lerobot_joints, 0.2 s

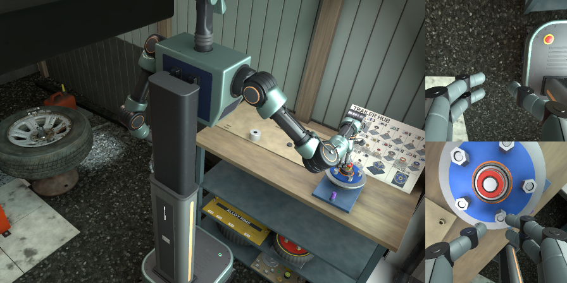R joints 2 54 93 54 -94 142, 425 -507 1018, 0 0 -100, -76 -65 0, 24, tips 0 -22 146, 12 20 147, -12 20 147. L joints -32 8 72 0 -41 89, 104 330 659, -2 12 -99, -8 -99 -12, 30, tips 0 24 145, 12 -23 147, -12 -23 147. Torso joints 886. Base. Camera -889 -731 2028, 64 45 -62, 61 -79 6
{"right_j1.pos": 2.3, "right_j2.pos": 54.0, "right_j3.pos": 93.1, "right_j4.pos": 54.3, "right_j5.pos": -94.2, "right_j6.pos": 141.9, "right_grip.pos": 19, "right_thumb_x.pos": 0.0, "right_thumb_y.pos": -21.6, "right_thumb_z.pos": 145.7, "right_index_x.pos": 11.5, "right_index_y.pos": 19.8, "right_index_z.pos": 146.5, "right_middle_x.pos": -11.5, "right_middle_y.pos": 19.8, "right_middle_z.pos": 146.7, "left_j1.pos": -32.3, "left_j2.pos": 8.3, "left_j3.pos": 72.4, "left_j4.pos": 0.2, "left_j5.pos": -41.3, "left_j6.pos": 89.5, "left_grip.pos": 23, "left_thumb_x.pos": 0.0, "left_thumb_y.pos": 24.0, "left_thumb_z.pos": 145.4, "left_index_x.pos": 11.5, "left_index_y.pos": -22.7, "left_index_z.pos": 146.7, "left_middle_x.pos": -11.5, "left_middle_y.pos": -22.7, "left_middle_z.pos": 146.7, "t1.pos": 885.8, "forward.pos": 0.0, "left.pos": 0.0, "turn_left.pos": 0.0}

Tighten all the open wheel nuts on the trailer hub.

{"right_j1.pos": 2.6, "right_j2.pos": 53.2, "right_j3.pos": 93.3, "right_j4.pos": 52.9, "right_j5.pos": -94.9, "right_j6.pos": 137.0, "right_grip.pos": 19, "right_thumb_x.pos": 0.0, "right_thumb_y.pos": -20.5, "right_thumb_z.pos": 145.7, "right_index_x.pos": 11.5, "right_index_y.pos": 19.1, "right_index_z.pos": 146.6, "right_middle_x.pos": -11.5, "right_middle_y.pos": 20.0, "right_middle_z.pos": 147.2, "left_j1.pos": -32.3, "left_j2.pos": 8.3, "left_j3.pos": 72.4, "left_j4.pos": 0.2, "left_j5.pos": -41.3, "left_j6.pos": 89.5, "left_grip.pos": 24, "left_thumb_x.pos": 0.0, "left_thumb_y.pos": 24.3, "left_thumb_z.pos": 145.5, "left_index_x.pos": 11.5, "left_index_y.pos": -23.0, "left_index_z.pos": 146.8, "left_middle_x.pos": -11.5, "left_middle_y.pos": -23.0, "left_middle_z.pos": 146.8, "t1.pos": 885.8, "forward.pos": 0.0, "left.pos": 0.2, "turn_left.pos": 0.0}
